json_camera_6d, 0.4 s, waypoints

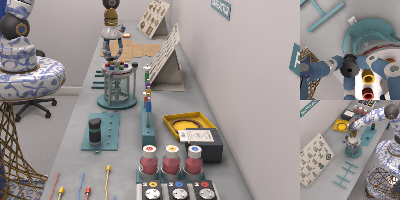R -180 -199 1585, -4 91 40, 47 38 -80, 21, tips 0 -18 146, 15 9 146, -17 9 147. Base. Camera 668, 3 -91 -41
{"arm": {"position": [-0.180, -0.199, 1.585], "rotation": [0.883, -0.152, 0.444, 0.467, 0.375, -0.801], "gripper": 0.021, "thumb": [0.000, -0.018, 0.146], "index": [0.015, 0.009, 0.146], "middle": [-0.017, 0.009, 0.147]}, "base": [0.000, 0.000, 0.000]}

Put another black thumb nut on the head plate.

{"arm": {"position": [-0.181, -0.199, 1.586], "rotation": [0.885, 0.224, -0.409, -0.464, 0.344, -0.816], "gripper": 0.006, "thumb": [0.000, -0.006, 0.141], "index": [0.000, 0.000, 0.138], "middle": [-0.001, -0.002, 0.138]}, "base": [0.000, 0.000, 0.000]}
